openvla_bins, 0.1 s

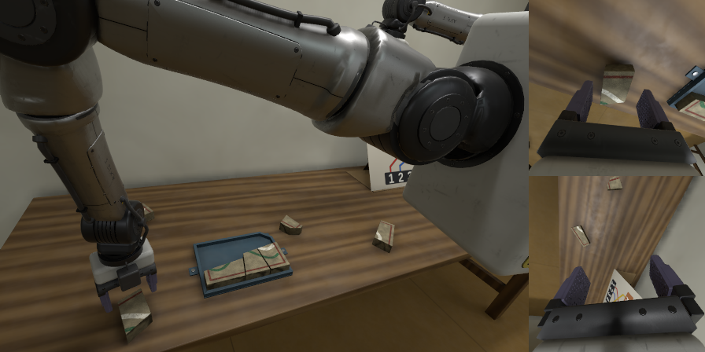R 295 -267 711, -25 86 44, -74 -47 49, 94. L -266 226 512, -10 88 47, 79 -21 57, 69. Base. Camera 536, 10 -88 -47

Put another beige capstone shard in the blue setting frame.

128 128 128 128 128 128 255 128 128 128 128 128 128 188 128 128 128
